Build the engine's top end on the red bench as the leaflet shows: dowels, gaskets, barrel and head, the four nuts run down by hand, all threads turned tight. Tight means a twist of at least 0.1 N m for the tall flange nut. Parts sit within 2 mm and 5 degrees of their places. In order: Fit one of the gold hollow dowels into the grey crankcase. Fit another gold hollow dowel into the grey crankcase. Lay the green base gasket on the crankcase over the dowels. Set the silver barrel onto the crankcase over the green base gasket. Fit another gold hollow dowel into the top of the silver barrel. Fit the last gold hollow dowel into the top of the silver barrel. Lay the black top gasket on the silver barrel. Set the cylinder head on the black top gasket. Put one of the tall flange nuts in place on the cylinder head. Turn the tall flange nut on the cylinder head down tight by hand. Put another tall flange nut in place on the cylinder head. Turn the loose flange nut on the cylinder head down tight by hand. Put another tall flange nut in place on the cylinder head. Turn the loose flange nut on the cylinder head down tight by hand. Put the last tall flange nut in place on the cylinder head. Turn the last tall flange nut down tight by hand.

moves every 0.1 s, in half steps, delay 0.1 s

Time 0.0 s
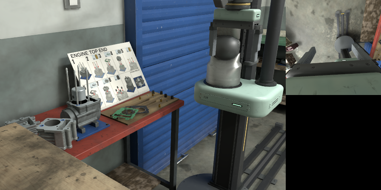C521 R564549445500600500424500565110e583466530

hold
B503500500
B511500500
B521500500
B532500500
B541500500
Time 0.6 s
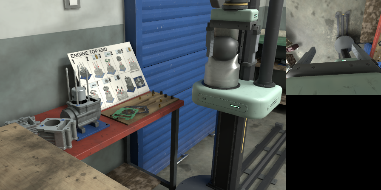C521 R560549440500600500424500565110e580466526

B549500500
B555500500
B561500500
B564500500
B565500500
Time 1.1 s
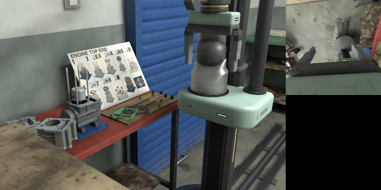C521 R541549417500600500424500565110e562466505

B565500500
B564500500
B561500500
B555500499
B548500499
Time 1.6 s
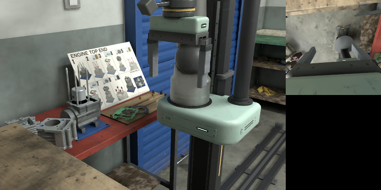C521 R518549390500600500424500565110e539466478

B540500500
B531500500
B522500500
B511500500
hold
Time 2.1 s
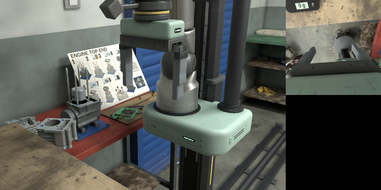C521 R506549376500600500424500565110e525466462

hold
hold
hold
hold
R486500519502504499500
R471502540501510497460
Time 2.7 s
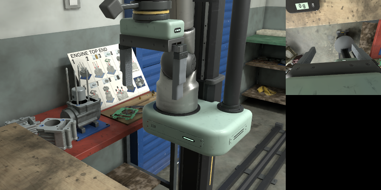C521 R506549377500600500424500565110e525466462

R455502564503518497460
R443502580505522496460
R437502587504522494460
R438502589504522494460
R439502588504524494485
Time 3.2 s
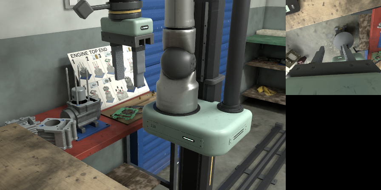C521 R494549395504600502436501576039e528465472

R439504588505524496500
R440504590505522496500
R445504590504522494500
R452506592504522494500
R455508595505524496500
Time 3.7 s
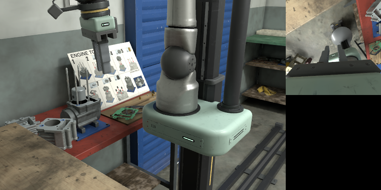C521 R477550420511599504454502589024e531464480

R460510597504524494500
R466510599504522494500
R469510602502522495500
R473512602502522495500
R475514601504524494500
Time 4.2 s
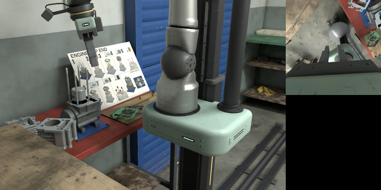C521 R467553447517598503475501597024e533464484

R478514603503524492500
R482514601501522493500
R488516600502522495500
R496518599502522495500
R504522598501522493500
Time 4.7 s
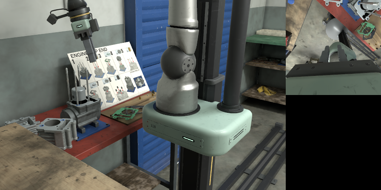C521 R463556473523597500495501600024e531464485

R514524596501524493500
R520524595500524494500
R529528594500522494500
R537530593500522494500
R543530593500522494500
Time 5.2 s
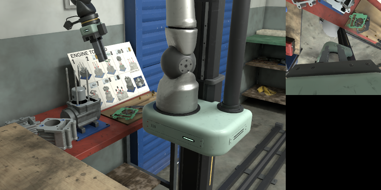C521 R467564502529595493520501598024e526465484

R543532593500522494500
R542532591500524494500
R539530588501522493500
R533524573500518496500
R523518551501512497500
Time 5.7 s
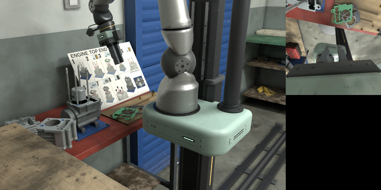C521 R479572527533593485541501591024e514466485

R513510525501506497500
R501502508
hold
hold
R512516508
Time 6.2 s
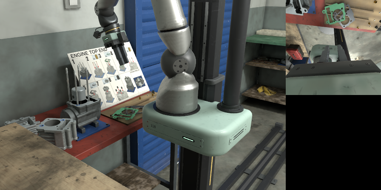C521 R483575535533593483546500589024e507468486

R525534518499500498500
R539554531498502496500
R551568539498502494500
R557574543498502494500
R558576545498502494500
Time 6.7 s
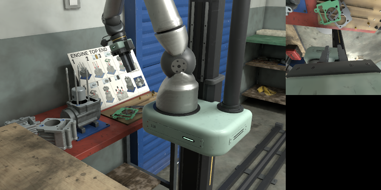C521 R491586541536591481547500588024e496472490

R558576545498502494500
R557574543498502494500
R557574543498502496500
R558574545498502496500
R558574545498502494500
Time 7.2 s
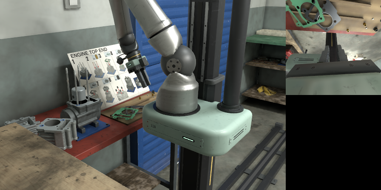C521 R507607553540589477549500587024e479485509

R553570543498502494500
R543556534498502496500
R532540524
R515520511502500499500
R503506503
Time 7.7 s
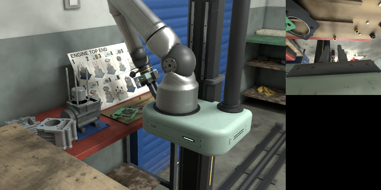C521 R521624563543587474551501586024e475500528

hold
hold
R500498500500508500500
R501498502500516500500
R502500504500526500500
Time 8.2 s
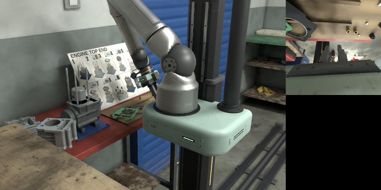C521 R521625563542587474553500585024e475501529

R500500504500534500500
R500500504500536500500
R500500504500536500500
R500500504500538500500
R498500505498538501500
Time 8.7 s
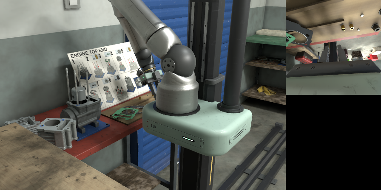C521 R521625564533587463576500565024e478503535

R497500503498536501500
R498500505500536500500
R498500505500536500500
R500500504500536500500e510510518
R499500507500538500500
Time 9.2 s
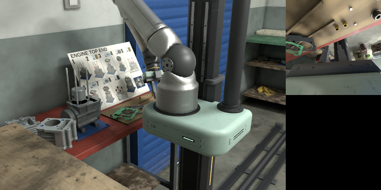C521 R521625565518586453594500535024e482506541

R499500507500538500500
R499500507500536500500
R499500507500536500500
R499500507501536502500
R499500507501536502500
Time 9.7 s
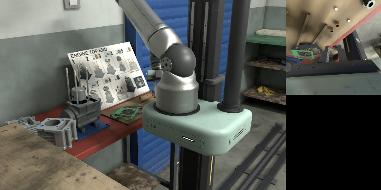C521 R520625567500586450600500500024e486508546

R497500508500536500500
R498500510500536500500
R499500509500538500500
R499500509500538500500
R498500510500536500500
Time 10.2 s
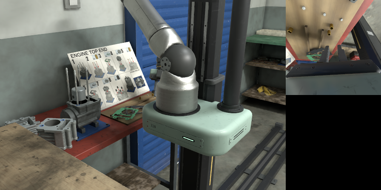C521 R520625570482587453594500465024e491508549

R498500510500536500500
R500500511500536500500
R500500511500536500500
R499500509500536500500
R499500509500536500500
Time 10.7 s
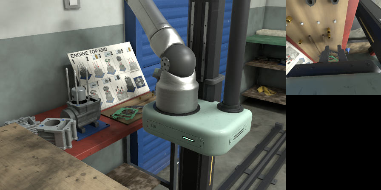C521 R519625573467587462576500435024e495507551

R498500512500538500500
R501500513500538500500
R501498513502536499500
R500498511502534499500e504496498
R499500509500528500500e502500499
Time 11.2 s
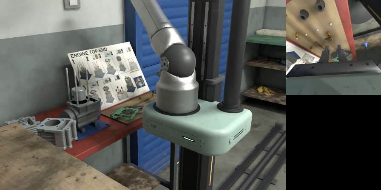C521 R519625576457587476548500412024e499506552

R500502506500520500500e503500501
R501500502500510500500
hold
hold
R500508500501500502500
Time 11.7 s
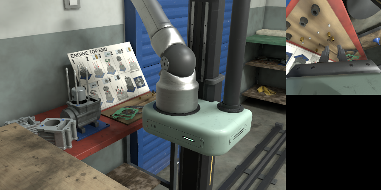C521 R519625577453587483534500406024e499505552

R500518500
R501530502
R498536501
R500532500
R500520500
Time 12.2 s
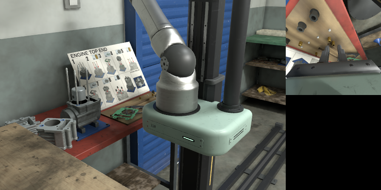C521 R519631577453586483534500406024e500510555

R500510500
hold
R500500500
R500500500500500500476
hold
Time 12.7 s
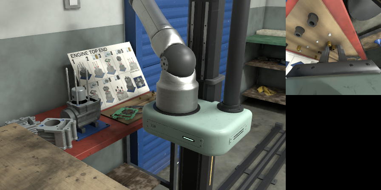C521 R519633577453586483534500406024e500512556

hold
hold
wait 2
R500492500
R500484500
R497474497
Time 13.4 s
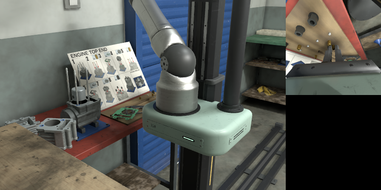C521 R519632577453586483534500406008e500511556

R491464493500496500500
R473454481500488500500
R455446469500478500500
R442440459500472500500
R436436455500470500500
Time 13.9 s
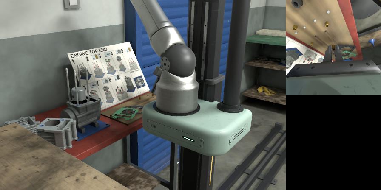C521 R512620572455587478545501411008e496502547

R433436454497468499500
R433436454497468499500
R433436454498468501500
R435436454501468502500
R433436454500468500500
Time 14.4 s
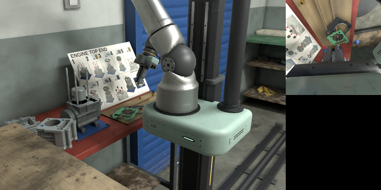C521 R493602560464587465569500428008e490486525

R433436454498470501500
R434436456498470501500
R436436455500468500500
R433440454500468500500
R431444455498468501500
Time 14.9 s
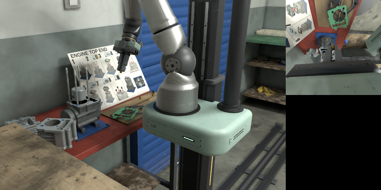C521 R475584547476587457588500452008e494476505

R430450451498468501500
R426458448500468500500
R422466448500470500500
R420472449498470501500
R419476447498468501500
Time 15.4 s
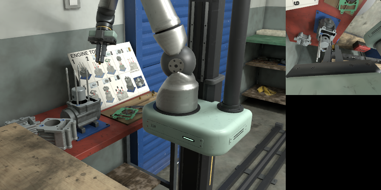C521 R454572534491587451598500481008e495473495

R422480448501470502500
R437486457501476502500
R455488471498484501500
R477494486498492501500
hold
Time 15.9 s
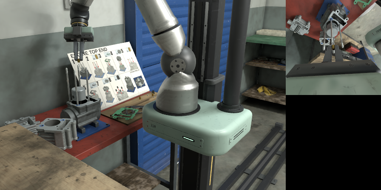C521 R438568523501587450600500503008e488475491

hold
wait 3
R501500502
hold
R501500502
hold
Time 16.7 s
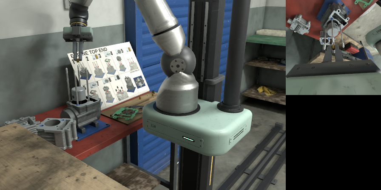C521 R437568523501587450600500503008e488475491

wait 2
R500502500
R500504500
R500508500
R500510500
R500514500
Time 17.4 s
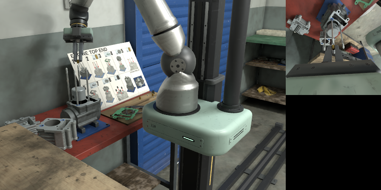C521 R437569523501587450600500503008e487475491

R500522500
R500538500
R500552500
R500562500502500499500
R500570500
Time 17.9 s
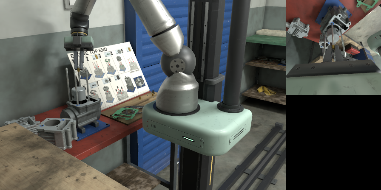C521 R437579523501587450600500503008e483478492

R500572500
R500570500
R500568500e460534508
R500566500
R500554500
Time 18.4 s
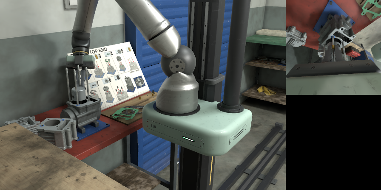C521 R437599523502587450600500504008e473486495

R501538502
R500524500
R500512500500500500510
R500504500500500500508
hold
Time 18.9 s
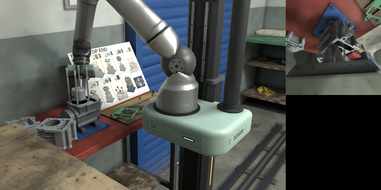C521 R437606523502587450600500503018e468491497

R500500500
hold
hold
R499490509
R500480520
R503472533500496500500
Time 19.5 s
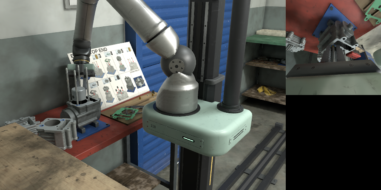C521 R437605524502587450600500503016e468491498

R509472542500492500507
R522486547500484500500
R538502549500474500500
R547514550500466500500
R551520548499464498500
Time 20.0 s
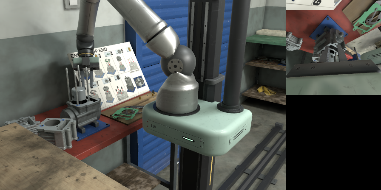C521 R443602537509587451598500519023e469491503

R551522550499462498500
R552524552500462500500
R552522552500462500500
R552522552500462500500
R551522550502462499500
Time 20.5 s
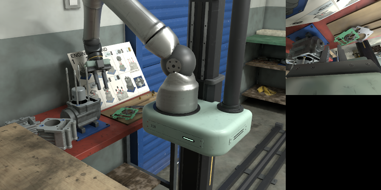C521 R457607549525586456587500550023e467497511

R552522552502462499500
R552522552500462500500
R550522553500462500500
R550522553502462499500
R550522553502462499500
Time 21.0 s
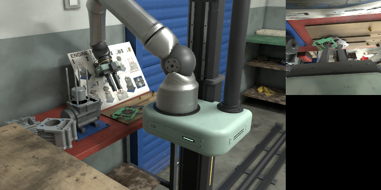C521 R472614565540587470560500580023e466501518

R550522553500464500500
R550522553500464500500
R550522553500462500500
R548522553502462499500
R548522553502462499500
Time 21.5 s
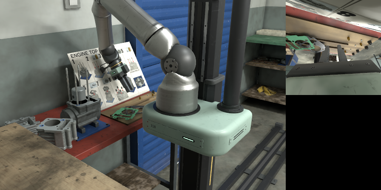C521 R487620579548587485528501596023e468504525

R548520552500464500500
R537516543500470500500
R525512529502478499500
R512506514
R504502505500498500500
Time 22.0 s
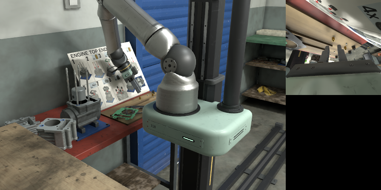C521 R497625590550586499501500600023e470507530

hold
hold
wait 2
R500506500
R502516499
R502530499
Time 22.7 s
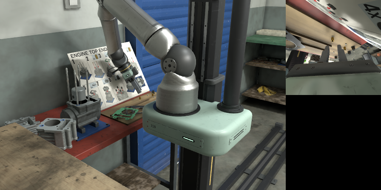C521 R497626591550586499501500600023e470507531

R500536500
R500530500
R500520500
R499510498
hold
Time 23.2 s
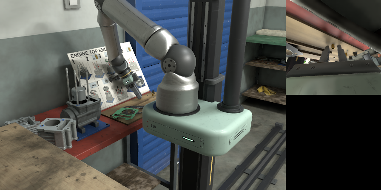C521 R497633591550586499501500600023e468512533

R500500500
R500500500501500502476
hold
hold
hold
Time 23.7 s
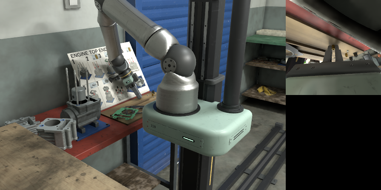C521 R497633590550587500501500600008e468512533

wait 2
R500492500
R500484500
R498472496500498500500
R494464492499494498500
R482454473499484498500
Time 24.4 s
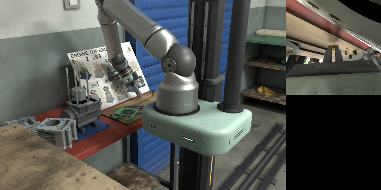C521 R497630590550587500500500600008e469509532

R473446455500474500500
R463442442500468500500e500440418
R459442439500464500500
R458440437499464498500
R458440437499464498500
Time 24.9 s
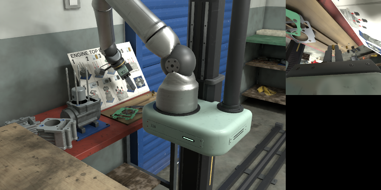C521 R489615578548587513475500597008e470495513

R456442436500464500500
R458442435500464500500
R458440435500464500500
R456440436499464498500
R456440436499464498500
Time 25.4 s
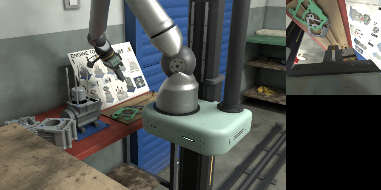C521 R477598560541587529443499582008e482479492

R456442436500464500500
R456442436500464500500
R456442436500464500500
R455440434500464500500
R455440434499462498500
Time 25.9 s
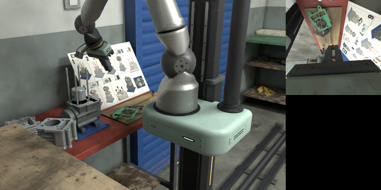C521 R464582542529586541418500557008e502469481

R455442434499462498500
R452448433500464500500
R452460431500464500500
R450474428500464500500
R448492422498464501500
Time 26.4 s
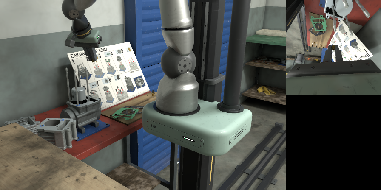C521 R451567524513586549403500525008e517465480

R448506422498464501500
R458512435500472500500
R470510454500480500500
R484506476
R495502493498496501500
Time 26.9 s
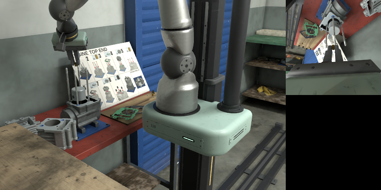C521 R439567506498586550400500496008e514466476

hold
hold
R501502502
R501504502
R501508502
